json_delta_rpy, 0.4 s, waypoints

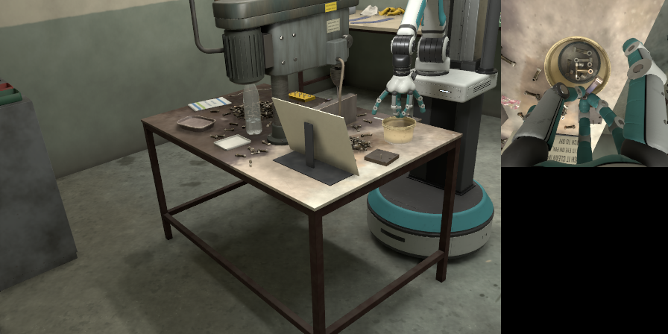R 509 149 118, 1 0 -100, 72 69 0, 6, tips 0 -11 146, 89 -29 145, 7 9 146, -6 9 146, -89 -29 145. Base. Camera 1956 1125 728, -54 -73 -42, -77 63 -9

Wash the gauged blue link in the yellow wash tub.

{"arm": {"position": {"x": -22.6, "y": -15.8, "z": -21.1}, "rotation": {"roll": -2.2, "pitch": 1.3, "yaw": -42.6}, "grip": 0.00, "thumb": {"thumb_x": -1.0, "thumb_y": 12.9, "thumb_z": -7.8}, "index": {"index_x": 0.1, "index_y": 0.1, "index_z": -0.1}, "middle": {"middle_x": -7.7, "middle_y": -11.0, "middle_z": -7.9}, "ring": {"ring_x": 6.2, "ring_y": -8.8, "ring_z": -5.7}, "little": {"little_x": -0.1, "little_y": 0.0, "little_z": -0.1}}, "base": {"forward": 0.1, "left": 0.1, "turn_left": 0.0}}
